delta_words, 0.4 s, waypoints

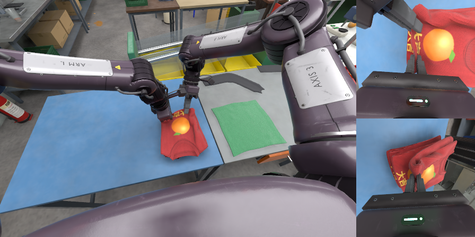R 36 500 378, -15 82 -55, 18 -53 -83, 6. L -37 499 354, 21 95 25, 20 21 -96, 6. Base. Camera 613, 0 83 56, 100 0 0

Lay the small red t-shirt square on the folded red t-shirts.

R down 2 away 3 close 1 L left 1 down 2 away 2 tipaway 0 close 1 B500500500
